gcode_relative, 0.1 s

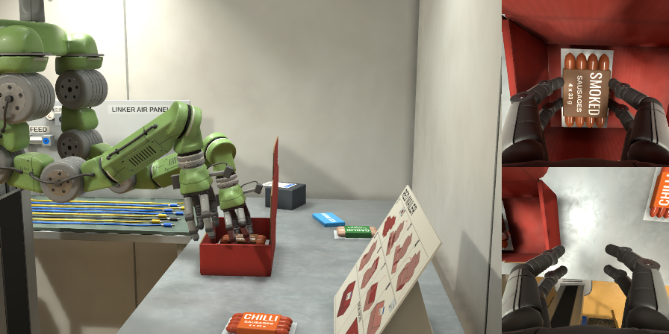R 497 -205 148, 18 5 -98, 0 -100 -5, 60, tips 18 -38 147, 18 38 146, -18 38 146, -18 -38 147. L 559 70 46, 25 -1 -97, -1 -100 0, 64, tips 18 41 146, 18 -39 147, -18 -41 147, -18 42 147. Base. Camera 702 -1568 531, -7 98 -17, 100 7 -1

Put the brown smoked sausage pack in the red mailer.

T1 G91 G1 X0.0 Y0.0 Z0.0 A0.0 B0.0 C0.0 S60.2
T2 G91 G1 X-0.4 Y-0.1 Z-5.4 A0.0 B0.0 C0.0 S49.1
